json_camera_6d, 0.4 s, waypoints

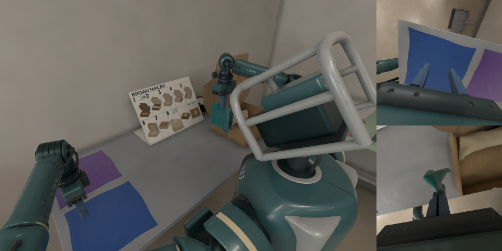R 166 -90 902, 3 86 51, 78 -34 53, 3. L -326 249 576, 3 86 51, -66 -37 66, 46. Base. Camera 624, -2 -86 -52
{"right": {"position": [0.166, -0.090, 0.902], "rotation": [-0.630, -0.379, 0.678, 0.776, -0.339, 0.531], "gripper": 0.003}, "left": {"position": [-0.326, 0.249, 0.576], "rotation": [-0.752, 0.354, -0.556, -0.658, -0.368, 0.657], "gripper": 0.046}, "base": [0.000, 0.000, 0.000]}

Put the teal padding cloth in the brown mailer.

{"right": {"position": [0.274, -0.046, 0.997], "rotation": [-0.638, -0.377, 0.672, 0.765, -0.212, 0.608], "gripper": 0.003}, "left": {"position": [-0.326, 0.249, 0.576], "rotation": [-0.752, 0.353, -0.556, -0.658, -0.367, 0.657], "gripper": 0.046}, "base": [0.000, 0.000, 0.000]}
